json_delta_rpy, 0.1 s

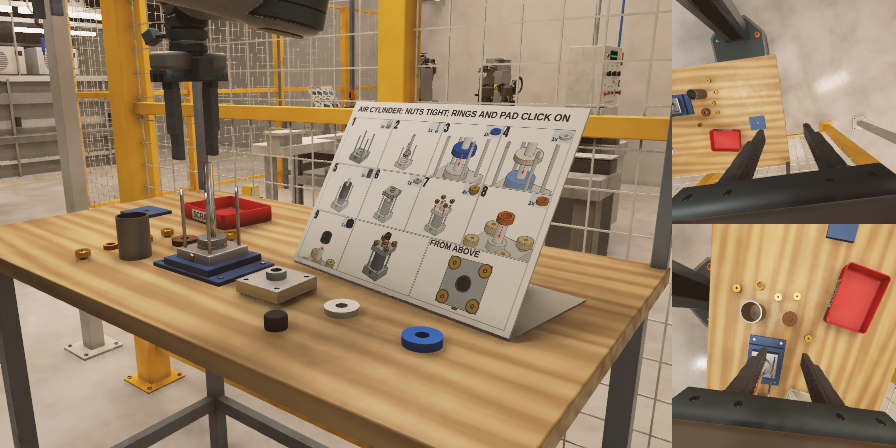R 536 -136 1023, 1 0 -100, 100 1 1, 62. L 560 383 1296, -1 -1 -100, -1 100 -1, 70. Base. Camera -100 -953 1140, 76 60 -24, 62 -79 -1

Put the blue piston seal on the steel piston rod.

{"right": {"position": {"x": -3.6, "y": -23.1, "z": 3.5}}, "left": {"position": {"x": -0.1, "y": -0.4, "z": 0.2}}}
